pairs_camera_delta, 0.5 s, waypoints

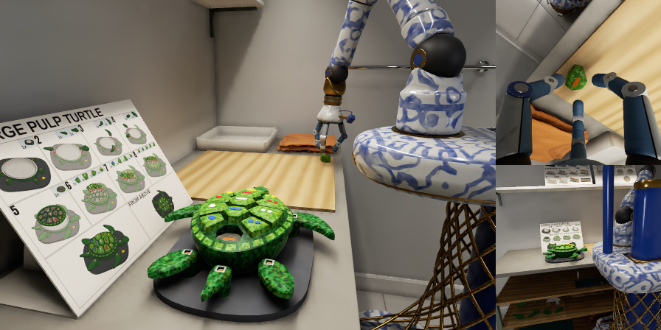R 276 -63 1179, -7 96 28, -100 -6 -6, 45, tips 0 -31 147, 27 15 147, -26 15 146. Base. Camera 1149, -1 -96 -29

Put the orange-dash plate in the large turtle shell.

position x=+0 y=+24 z=+9 rotation rx=+0.1 ry=+0.0 rz=+0.0 grip=+1 thumb thumb_x=+0 thumb_y=+0 thumb_z=+0 index index_x=+0 index_y=+0 index_z=+0 middle middle_x=-1 middle_y=+0 middle_z=+0
